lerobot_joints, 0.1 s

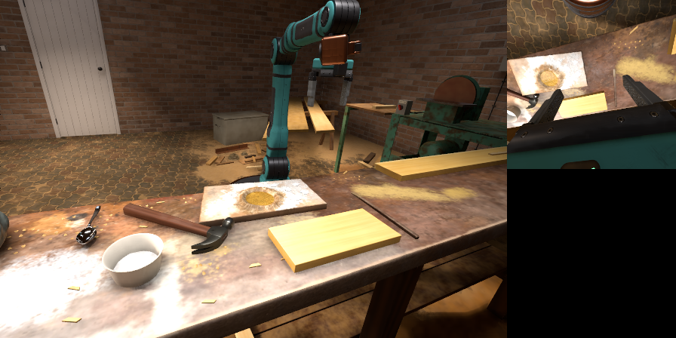R joints 13 -7 95 0 92 -13, 574 -114 294, 0 0 -100, 0 100 0, 110. Camera 1213 -617 393, -85 35 -39, 37 93 4
{"j1.pos": 12.6, "j2.pos": -6.6, "j3.pos": 94.6, "j4.pos": 0.1, "j5.pos": 91.8, "j6.pos": -12.5, "grip.pos": 100}

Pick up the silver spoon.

{"j1.pos": 12.6, "j2.pos": -6.6, "j3.pos": 94.6, "j4.pos": 0.1, "j5.pos": 91.8, "j6.pos": -12.6, "grip.pos": 100}
